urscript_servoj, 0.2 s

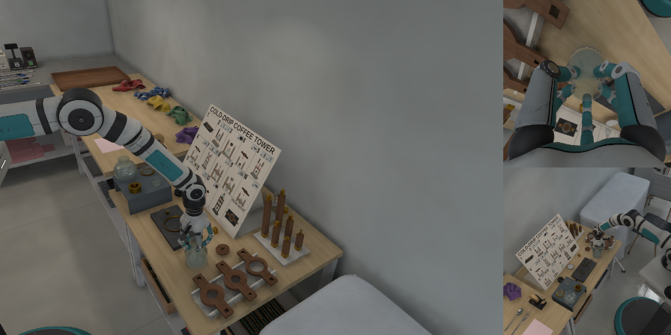R joints -4 77 65 0 38 -89, 691 44 101, 0 0 -100, -5 100 0, 43, tips 0 -30 146, 28 -9 147, 17 23 147, -18 24 147, -28 -10 147. Torso joints 860. Base. Camera 546 -853 1012, 30 79 -54, 95 -32 6
servoj([-0.0666, 1.3410, 1.1429, 0.0073, 0.6552, -1.5615])
rq_move(186)
set_thumb([0.000, -0.030, 0.146])
set_index([0.028, -0.009, 0.147])
set_middle([0.017, 0.023, 0.147])
set_ring([-0.018, 0.024, 0.147])
set_little([-0.028, -0.010, 0.147])
set_torso([0.860])
set_base([0.000, 0.000, 0.0000])

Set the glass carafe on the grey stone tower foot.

servoj([-0.0691, 1.3112, 1.1677, 0.0066, 0.6593, -1.5584])
rq_move(210)
set_thumb([0.000, -0.014, 0.139])
set_index([0.004, -0.002, 0.134])
set_middle([0.003, 0.003, 0.135])
set_ring([-0.002, 0.003, 0.134])
set_little([-0.004, -0.001, 0.134])
